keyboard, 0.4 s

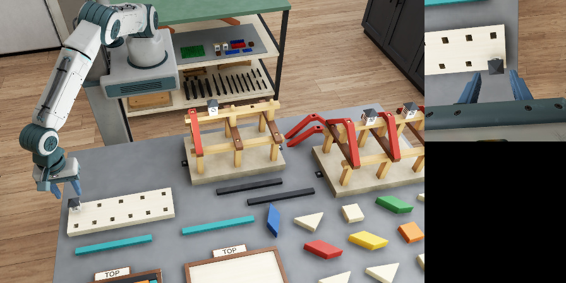R -452 854 619, 0 100 0, -98 0 -19, 47. Base. Camera 1816, -3 73 69, 100 4 0

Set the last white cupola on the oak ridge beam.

> a2 f54 s1
